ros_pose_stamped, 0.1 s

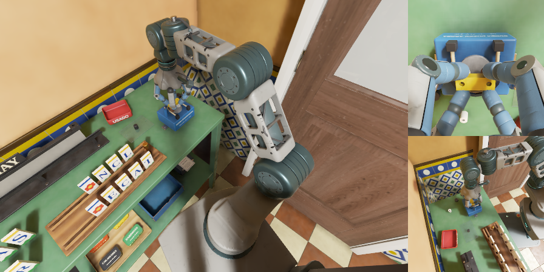R 540 -65 98, 0 0 -100, 44 90 0, 32, tips 0 -25 157, 25 0 157, 0 25 157, -25 0 157. Base. Camera 2 125 637, 50 -31 -81, -52 -85 0
pose: {position: {x: 0.5396, y: -0.0651, z: 0.0975}, orientation: {x: -0.228, y: -0.974, z: 0.000, w: 0.001}}
gripper: {position: 0.0315}
thumb: {thumb_x: 0.0000, thumb_y: -0.0252, thumb_z: 0.1569}
index: {index_x: 0.0253, index_y: 0.0000, index_z: 0.1573}
middle: {middle_x: 0.0000, middle_y: 0.0253, middle_z: 0.1574}
ring: {ring_x: -0.0254, ring_y: 0.0000, ring_z: 0.1574}
base: {forward: 0.0000, left: 0.0000, turn_left: 0.000}

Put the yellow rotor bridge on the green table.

pose: {position: {x: 0.5393, y: -0.0655, z: 0.1081}, orientation: {x: -0.226, y: -0.974, z: 0.000, w: 0.001}}
gripper: {position: 0.0142}
thumb: {thumb_x: 0.0000, thumb_y: -0.0137, thumb_z: 0.1523}
index: {index_x: 0.0074, index_y: 0.0000, index_z: 0.1488}
middle: {middle_x: 0.0000, middle_y: 0.0069, middle_z: 0.1487}
ring: {ring_x: -0.0070, ring_y: 0.0000, ring_z: 0.1487}
